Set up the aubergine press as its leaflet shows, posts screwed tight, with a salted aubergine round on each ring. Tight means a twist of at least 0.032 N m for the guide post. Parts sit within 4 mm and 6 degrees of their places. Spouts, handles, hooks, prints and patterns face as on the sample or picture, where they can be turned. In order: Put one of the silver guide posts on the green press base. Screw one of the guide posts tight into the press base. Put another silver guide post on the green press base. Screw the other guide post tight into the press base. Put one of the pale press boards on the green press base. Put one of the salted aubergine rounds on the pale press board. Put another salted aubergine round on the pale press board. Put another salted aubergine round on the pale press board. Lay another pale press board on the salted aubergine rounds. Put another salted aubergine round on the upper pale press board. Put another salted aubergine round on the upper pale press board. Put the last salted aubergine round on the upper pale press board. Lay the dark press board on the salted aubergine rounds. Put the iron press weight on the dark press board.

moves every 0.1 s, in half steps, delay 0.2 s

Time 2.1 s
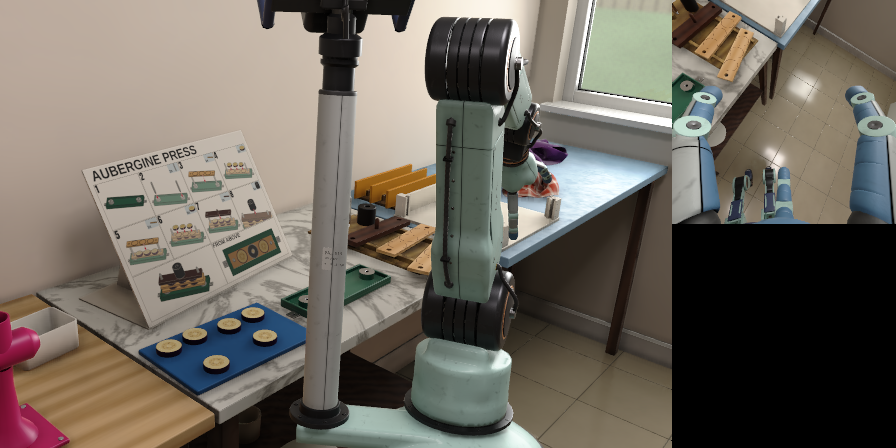C521 R593605579525574562582518445142t500418647i571541647m429541647e543526466

hold
B501499503
B505495510
B511491519
B516486529
B521482539
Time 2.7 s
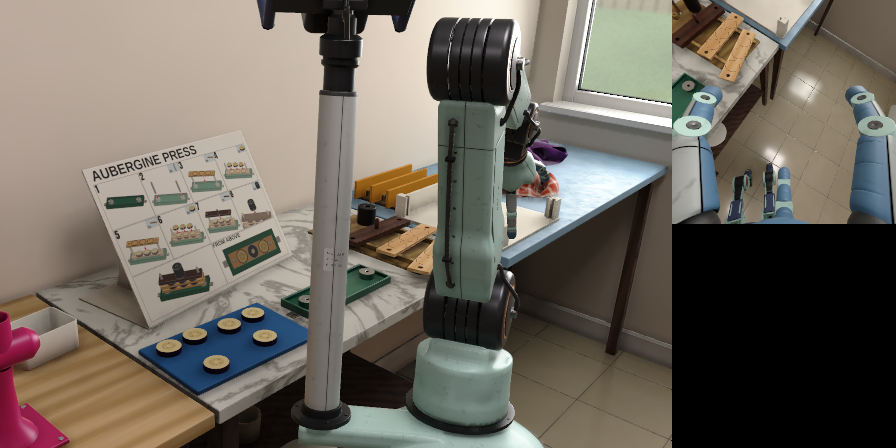C521 R592605580524574563583518447142t500418647i571541647m429541647e545526467

B526479547
B530476555
B533473562
B537470567
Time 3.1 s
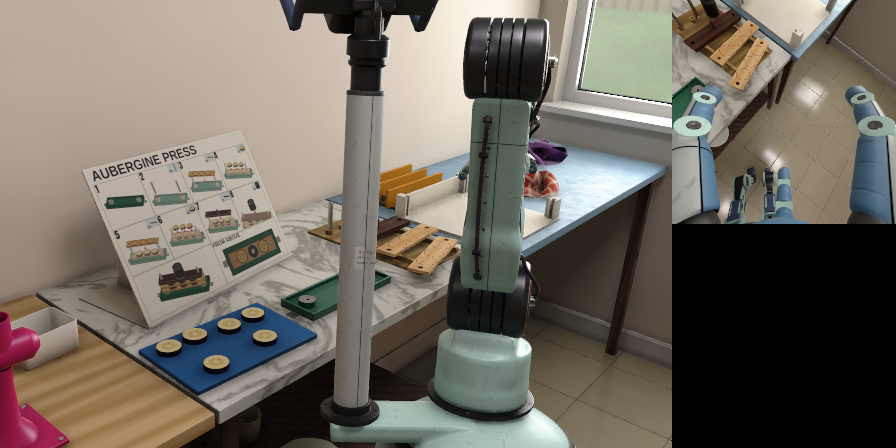C521 R590605594516574565589518458142t500418647i571541647m429541647e555526474

B540468571
B541467575
B543467578
B543467578
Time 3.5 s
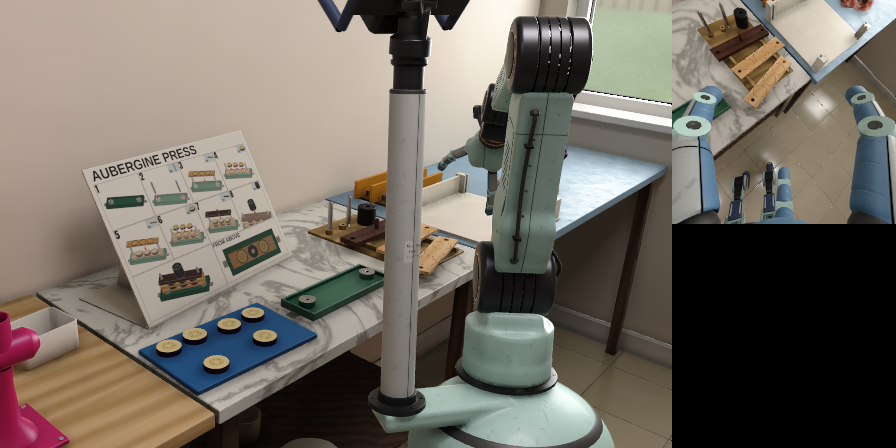C521 R582605615502574567596518477142t500418647i571541647m429541647e572526490

B543466578
B542467576
B541468573
B538470569
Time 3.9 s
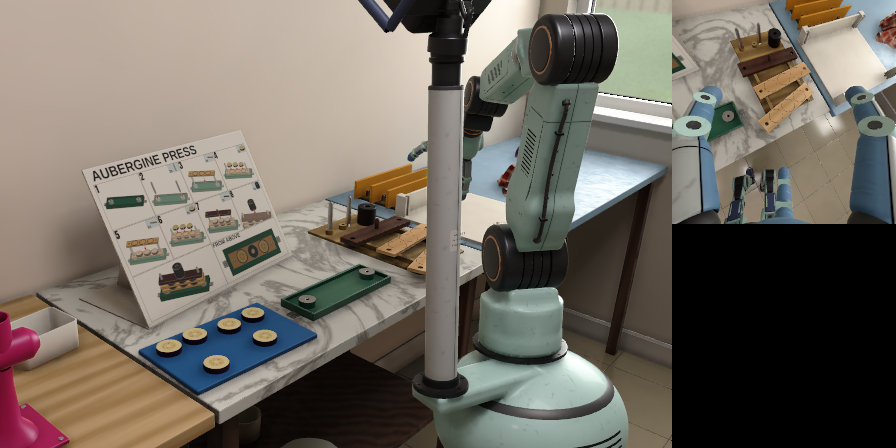C521 R567605636486574565598518501142t500418647i571541647m429541647e588526512

B535472564
B531475558
B527478550
B523481543
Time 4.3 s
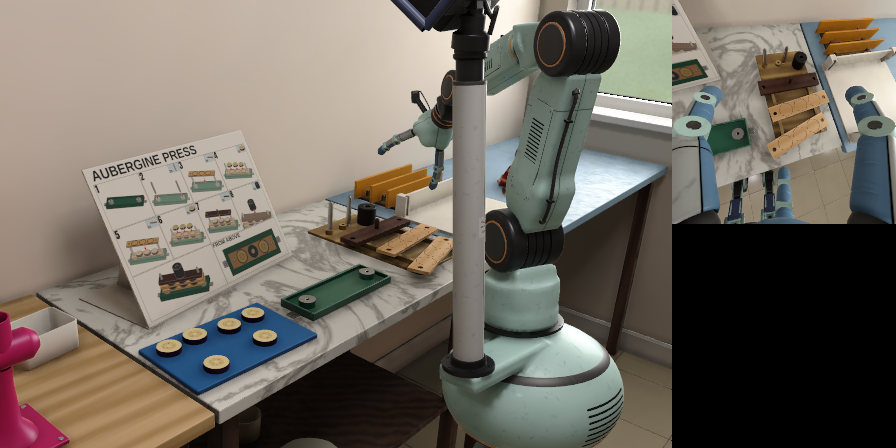C521 R551606651473574561596518521142t500418647i571541647m429541647e597526535

B518484534
B513488525
B508493514
hold
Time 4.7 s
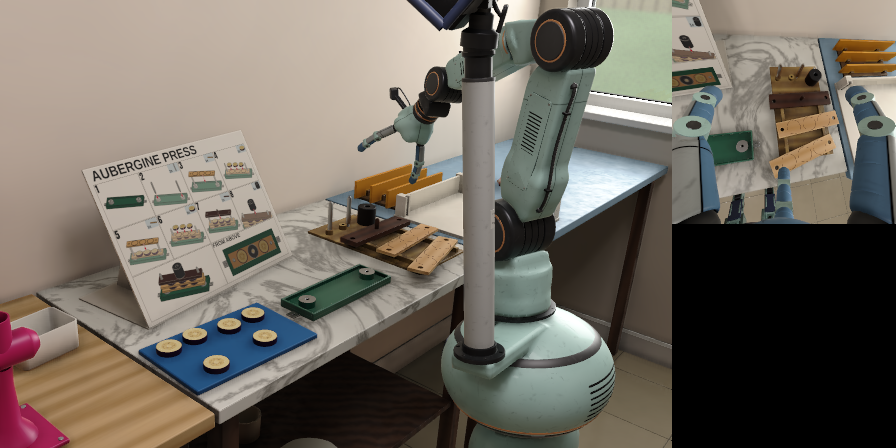C521 R540606658465574557593518533142t500418647i571541647m429541647e600526549

hold
hold
hold
hold
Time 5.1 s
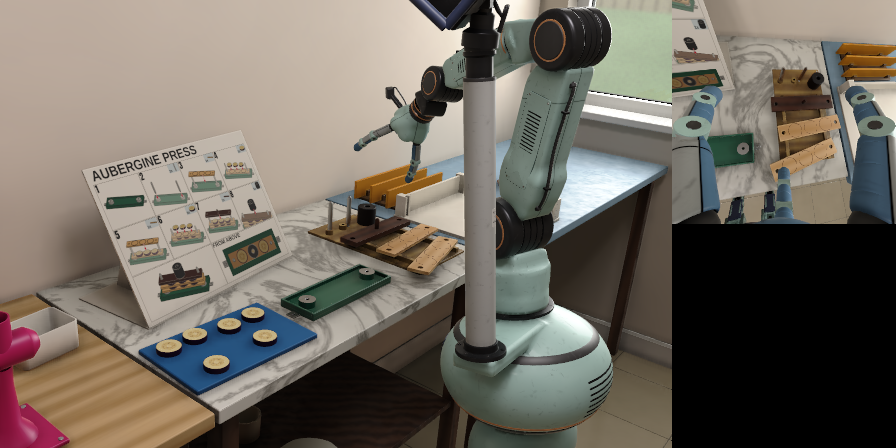C521 R538605658464574557592518534142t500418647i571541647m429541647e600526552

hold
hold
R498500501500498497500t500501500i499500500m501500500
R495506509501488489500t500512500i490494500m510494500
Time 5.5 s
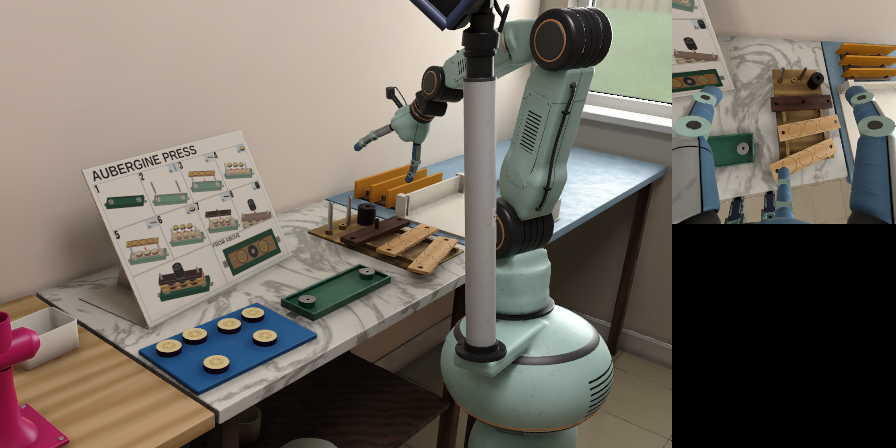C521 R538605658464574557592518534142t500418647i571541647m429541647e600526552

R488514517503474478500
R481522528504460466500t500511499i491495499m509495499
R477528536505448458500t500507499i491495499m509495499
R474530541507440454500t500506500i490495500m510495500
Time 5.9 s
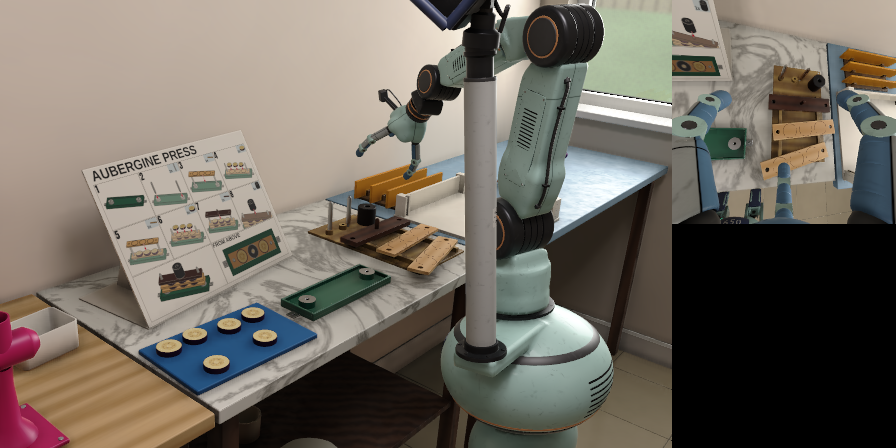C521 R537608661466578553588507547126t500429647i561535647m439535647e598525556

R471532541508436455500t500505500i490494500m510494500
R469532542510430457500t500506500i489494500m511494500
R470534543509426460500t500507500i490494500m510494500
R469536545512424460500t500508500i490494500m510494500
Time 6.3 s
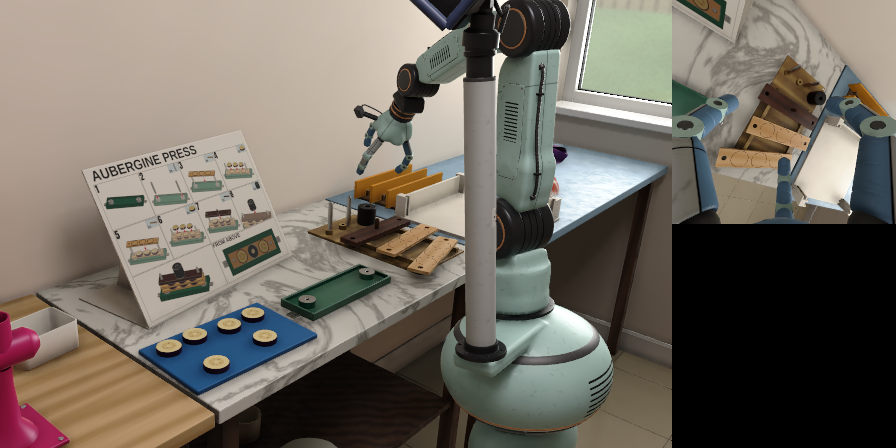C521 R531615670472586543554477581104t500437647i550529647m450529647e588524572

R468538547516420462500t500508500i490494500m510494500
R468538547517418464500t500509500i490494500m510494500
R468538547520418467500t500509500i490494500m510494500
R468538547518416468500t500510500i490494500m510494500
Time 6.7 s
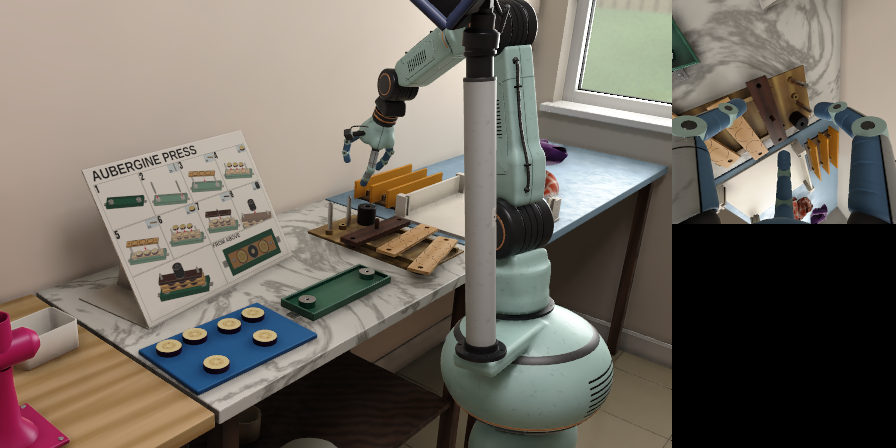C521 R524623680476590536491461592079t500446646i539522647m461522647e579526588

R468538547517416466500t500512500i490494500m510494500
R470536543510420467500t500512500i489494500m511494500
R471534541504424466500t500512500i491495500m509495500
R472532539498428468500t500512500i495497500m505497500
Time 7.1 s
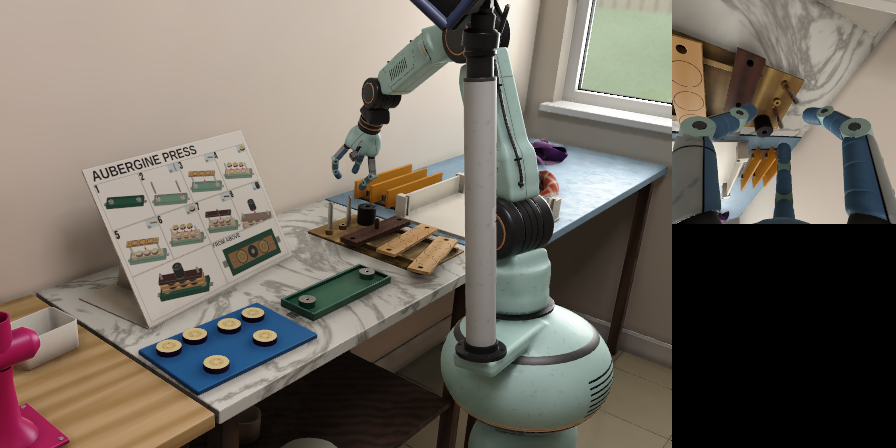C521 R517632690478592532430463561053t500459647i527516647m473516647e570531602

R474528535493434472500t500512500i497498500m503498500
R476526534490438475500t500503499i495497498m505497498
R477526533486442475500t500511495i482490491m518490491
R478530530483444478500t500504499i495497498m505497498
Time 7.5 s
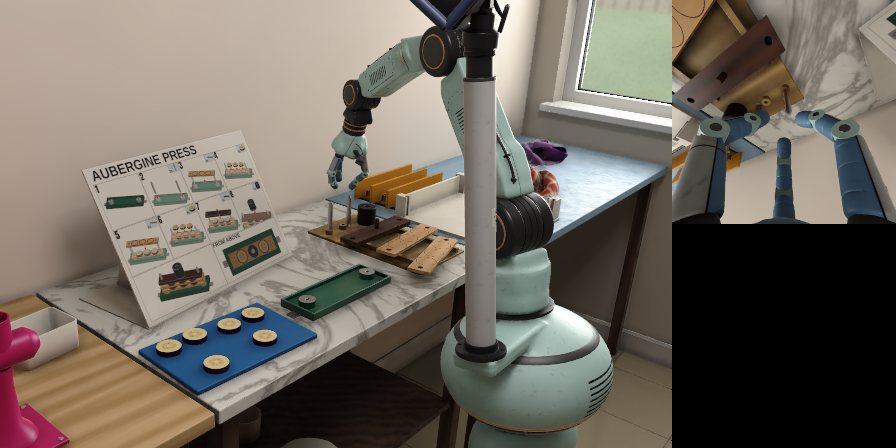C521 R511639698487597519403484516032t500474647i520512647m480512647e561540616

R479532529484446482500t500513496i488493494m512493494
R484534522487458487500t500498503i509505505m490505505
R491530515492474493500i509505504m491505504
R495516506496488498500
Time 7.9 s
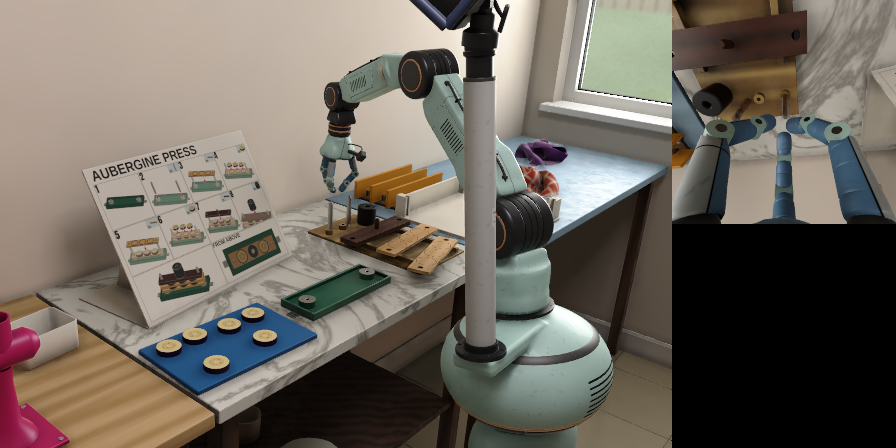C521 R507646704498600504403499475008t500483643i508505642m492505642e553555630

R498504501t500498501
hold
hold
hold
R498518501
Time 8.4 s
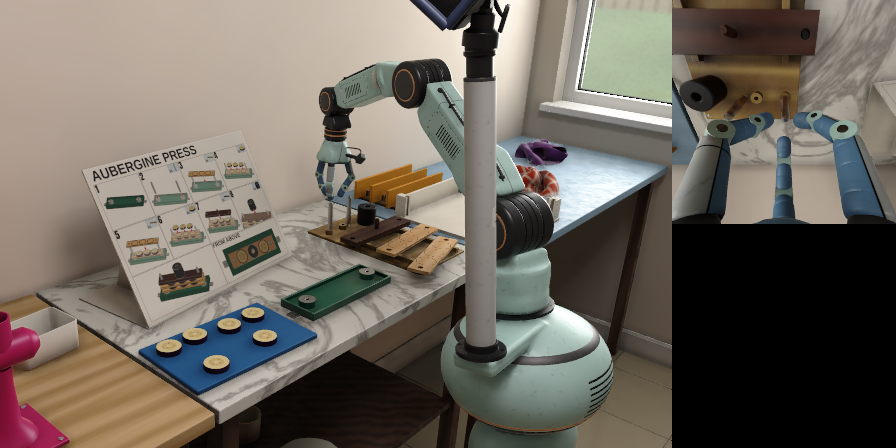C521 R506649705500600500405500468027t500478647i519511646m481511646e550561634

R496538501
R497550500
R500552500
R500548500
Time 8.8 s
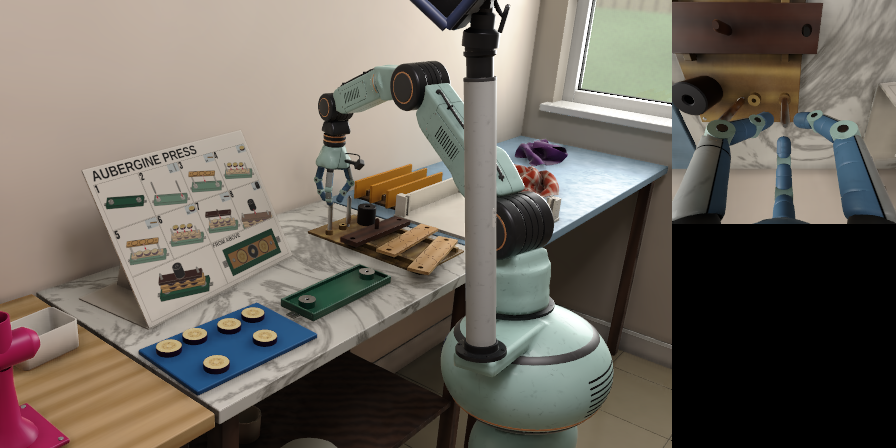C521 R506654705500600501405500468028t500478647i519511646m481511646e549562635

R500540500
R500522500
R500506500
hold
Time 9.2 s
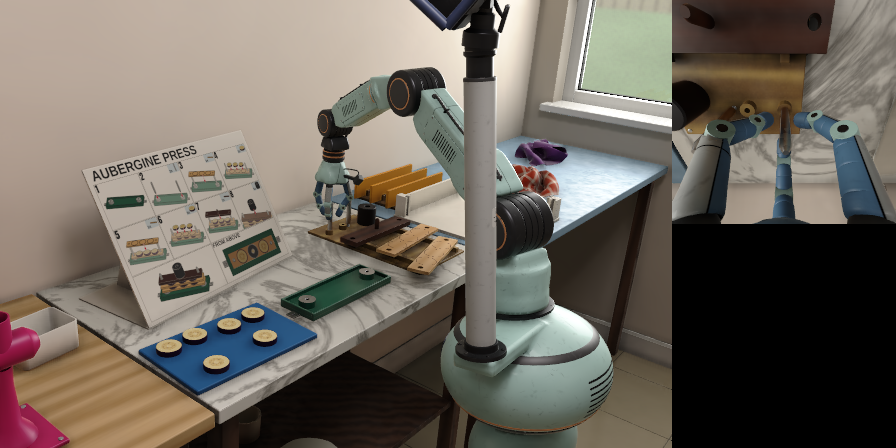C521 R506664705500600500405500468028t500478647i519511646m481511646e548566637

Rt500505500i496498500m504498500
hold
Rt500505500
Rt500505500i496498500m504498500
Rt500505500i496498500m504498500
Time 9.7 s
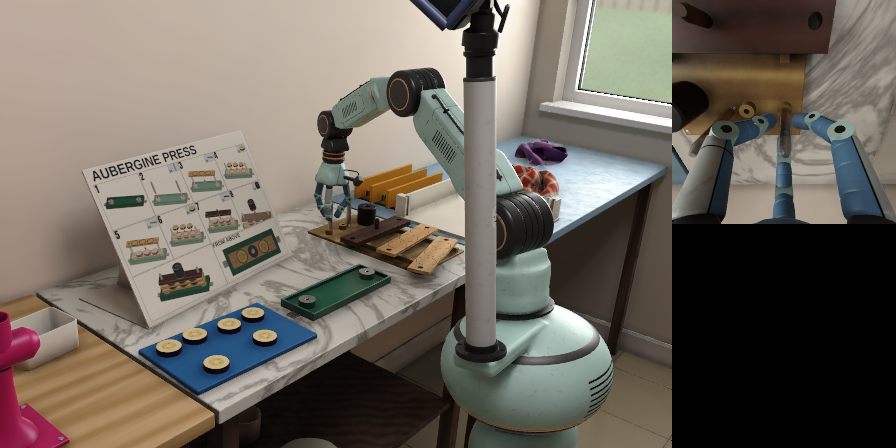C521 R506664705500600501405500468021t500482647i516509646m484509646e548566637

Rt500505500i496498500m504498500
Rt500504500i496498500m504498500
Rt500501500i500499500m500499500
Rt500505497i494496496m506497496
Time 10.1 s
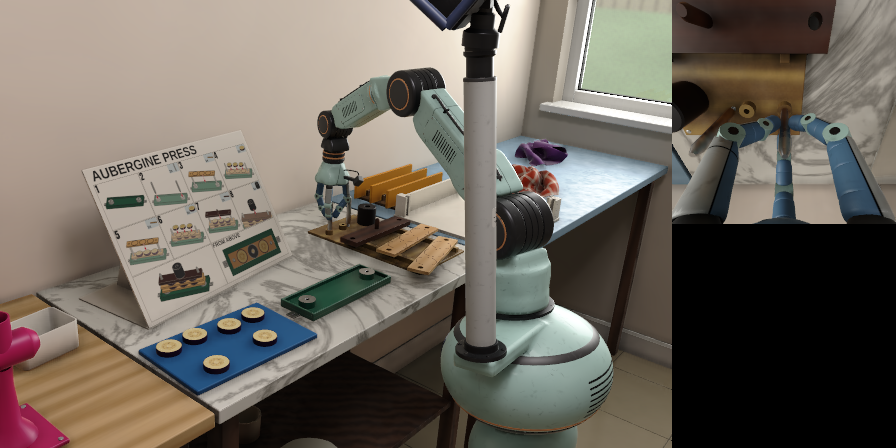C521 R506664705500600501405500468011t500487647i512507647m488507646e548566637

R500500500499502498500t500509495i489493493m511494493
Rt500511494i486492491m514492492
R500500500500500500500m512493493
Ri487493493
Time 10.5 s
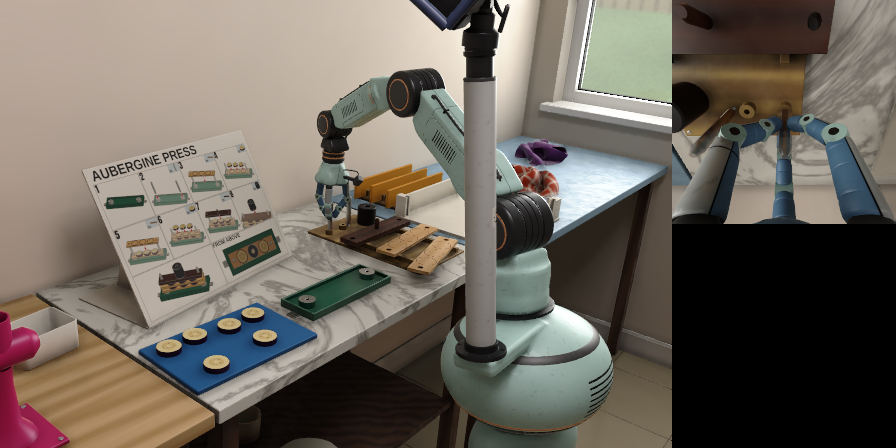C521 R506664705501600500405501468008t500489646i511507646m490506645e548566637

hold
hold
R500480500
R499462493500496500500
R496460465500478500500
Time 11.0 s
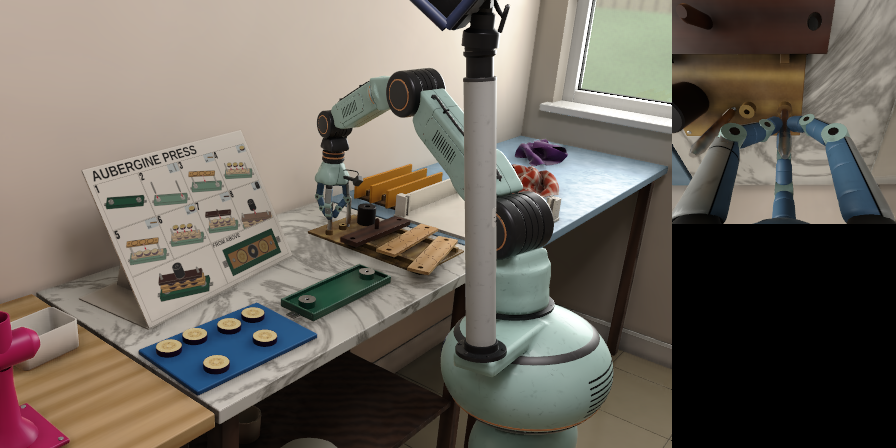C521 R506664705500600500405501468007t500489646i511506646m490506645e548566637

R493470432500456500500i487492492
R490480409500442500500t500512493i485491490m514492491
R489490397500434500500t500513493i483490489m516491490
R486496391500430500500t500514492i482489488m517491489
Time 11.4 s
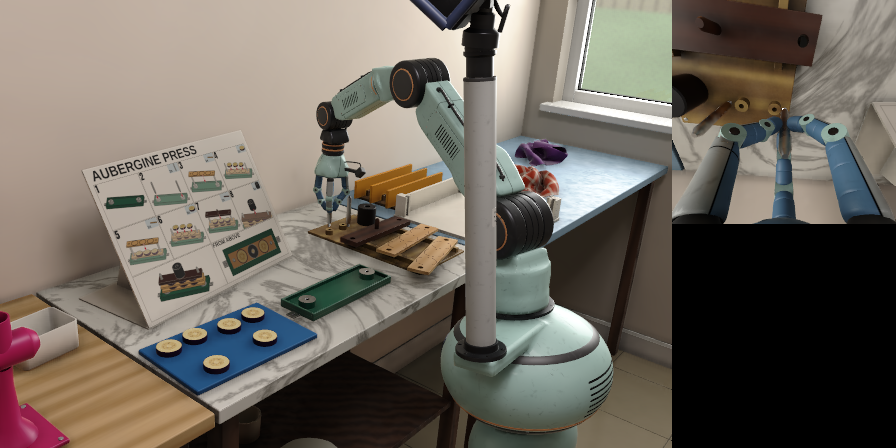C521 R505657698500600500412500452007t500489646i511506646m490506645e549558631

R486500391499430498500
R489500392499430498500
R490500393500432500500
R488500393498432501500t500512493i484490489m514492491
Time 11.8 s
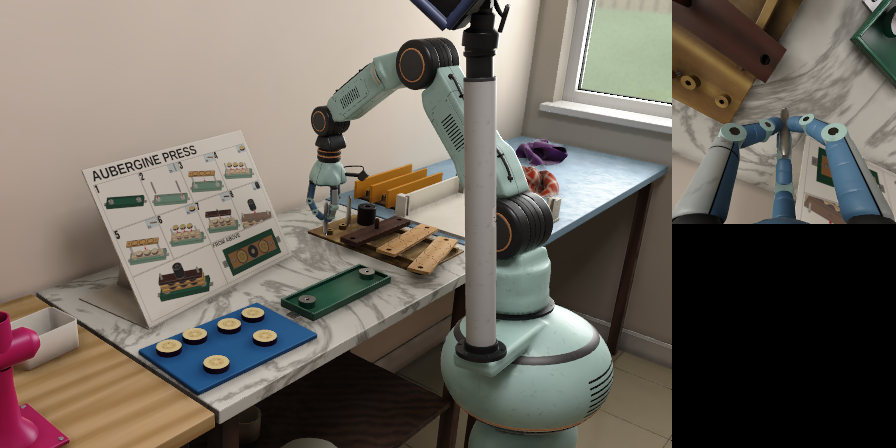C521 R502655675500600501448501415007t500490646i511506646m490506645e550547618

R488500393497430500500t500514492i482489488m516491489
R488498393499430498500
R488498393499430498500
R489500395497432500500m516491490
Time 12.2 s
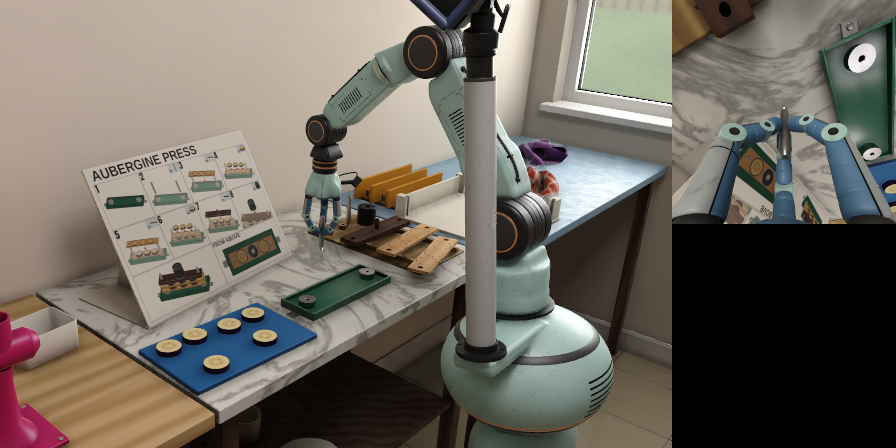C521 R499656651500600501498501400007t500490646i511506645m490506645e552539606

R489500392497432500500
R488500393498430501500
R488500393498430501500
R488502393498432501500
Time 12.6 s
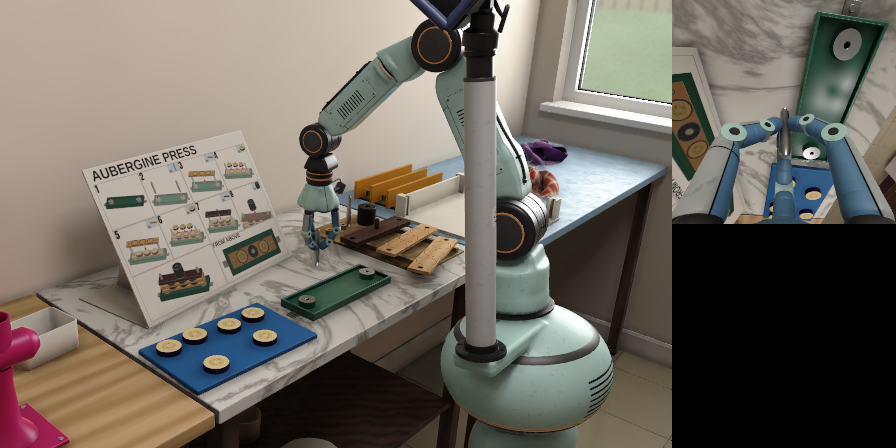C521 R497655627501600501549501413007t500490646i511506645m490506645e554535596

R488504400499436498500
R491506423499450498500
R493506449498466501500
R498504474498482501500
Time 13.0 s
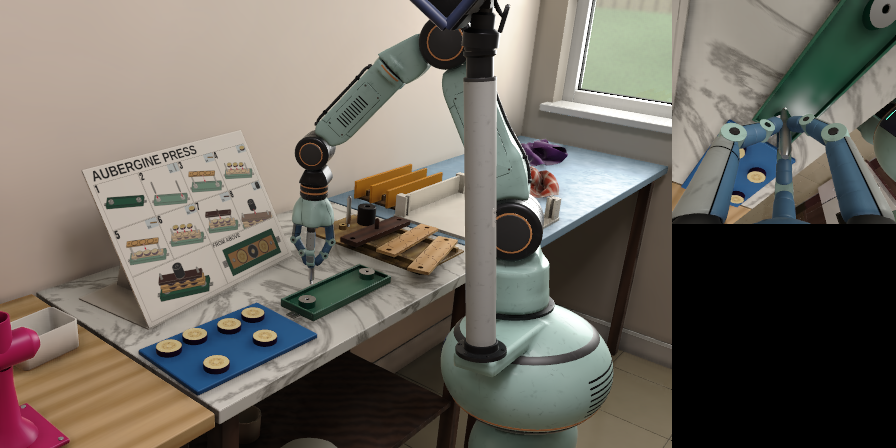C521 R494656604500600501586500450007t500490646i511506645m490506645e555533588

hold
R500500500
hold
hold
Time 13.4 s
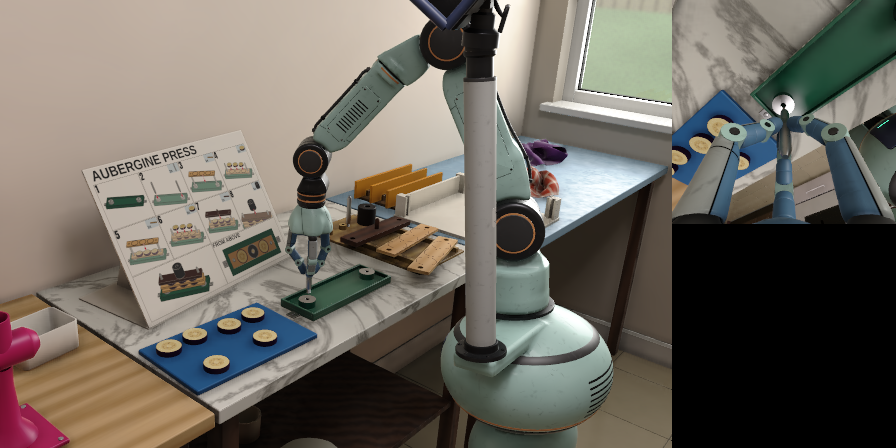C521 R493657596500600501594500465007t500490646i511506645m490506645e555533587

R497508500
R497514500
R497514500
R500512500
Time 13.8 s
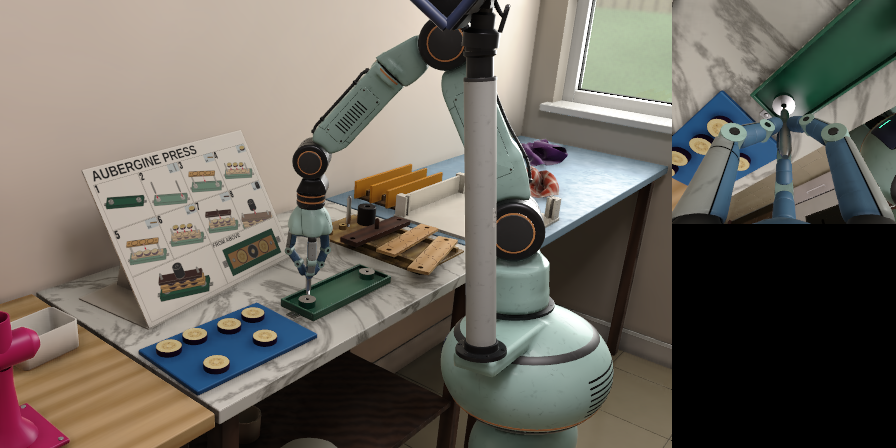C521 R493658596500600501593500464007t500490646i511506645m490506645e554533587

R500510500
R500508500
R500508500
R500506500
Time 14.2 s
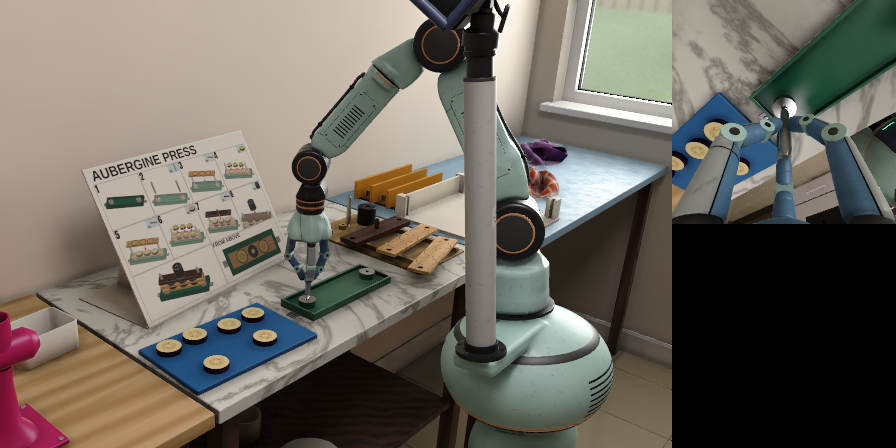C521 R493661596500600501593500464007t500490646i511506645m490506645e552534587

R498506501
R498506501
hold
hold
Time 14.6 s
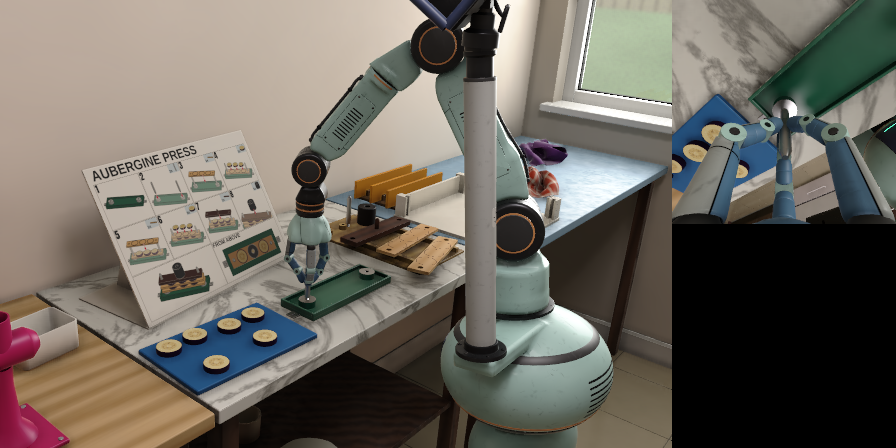C521 R493662596500600501593500464006t500490645i510506645m490506645e551535587

R500502500500546500500
R500502500500592500500
R500504500500608500500
R500504500500610500500
R500502500500610500500
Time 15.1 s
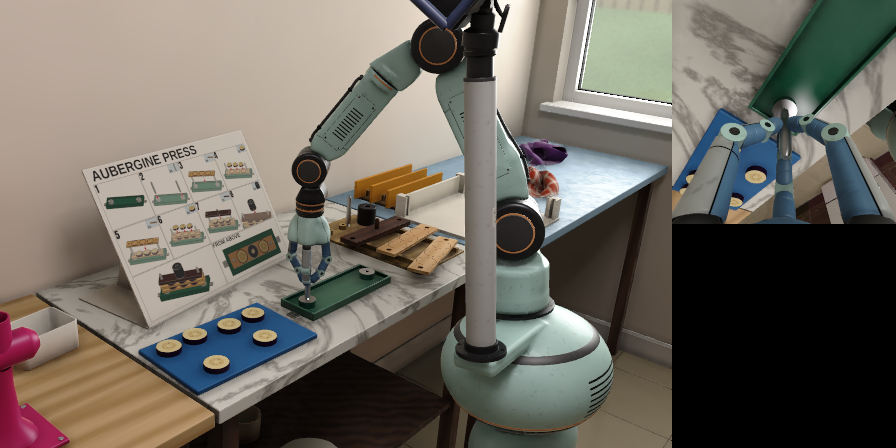C521 R493662596500600501576501435006t500490645i511506645m490506645e551535587

R499502498500610500500
R499504498500610500500
R499504498500610500500
R499502498500612500500
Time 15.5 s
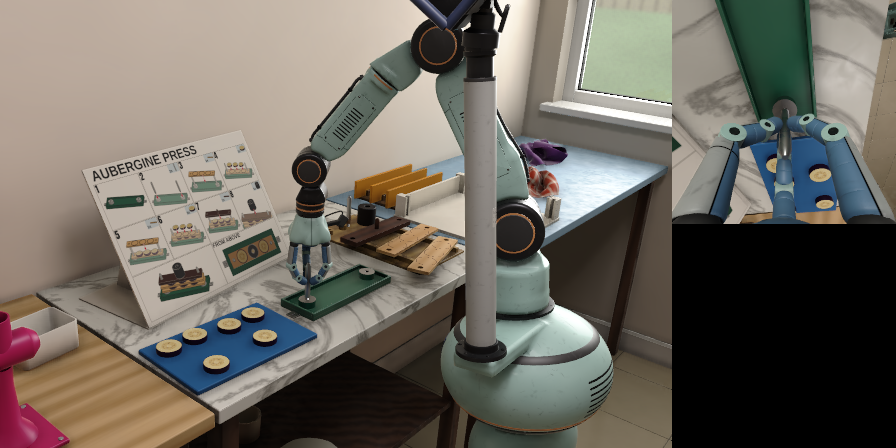C521 R493662597500600501503501400006t500490645i511506645m491506645e551535587

R499502498500610500500
R499504498500610500500
R499504498500610500500
R497502500498610501500
